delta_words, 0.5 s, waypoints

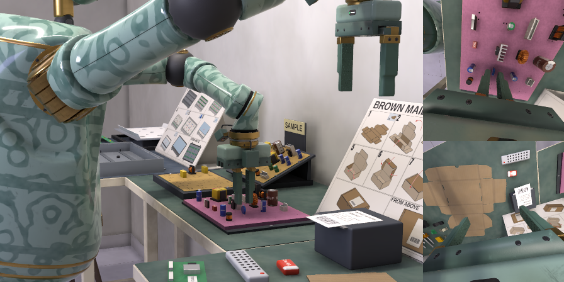R 228 51 938, 0 100 0, -28 0 96, 110. L 71 324 1366, 0 100 0, 93 0 37, 15. Base. Camera 374, 0 14 99, 100 0 0

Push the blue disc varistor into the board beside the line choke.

R right 0 L right 1 down 19 near 1 B500500500
